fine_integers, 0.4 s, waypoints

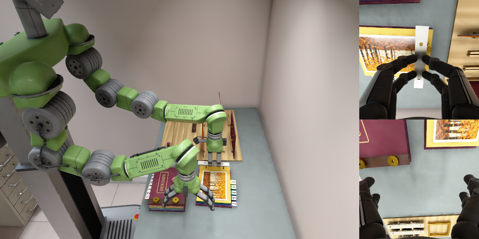R 472 -257 106, 0 0 -100, 98 -19 0, 126, tips 18 -88 137, 18 88 137, -18 88 137, -18 -88 138. L 605 -36 86, 0 0 -100, 18 98 0, 7, tips 19 12 145, 18 -11 145, -18 -12 145, -18 14 146. Base. Camera 465 -847 904, 0 82 -57, 100 -5 -7
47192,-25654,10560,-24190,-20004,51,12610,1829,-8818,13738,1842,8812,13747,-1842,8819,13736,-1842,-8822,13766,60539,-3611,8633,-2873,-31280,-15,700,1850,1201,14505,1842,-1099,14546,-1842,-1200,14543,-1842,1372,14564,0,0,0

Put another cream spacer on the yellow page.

47200,-25659,10553,-24196,-20007,58,12610,1829,-8761,13698,1842,8862,13729,-1842,8815,13723,-1842,-8816,13774,61399,-2145,7791,-2650,-31305,86,0,1850,921,14467,1842,-435,14299,-1842,-628,14326,-1842,645,14269,3,1,-1
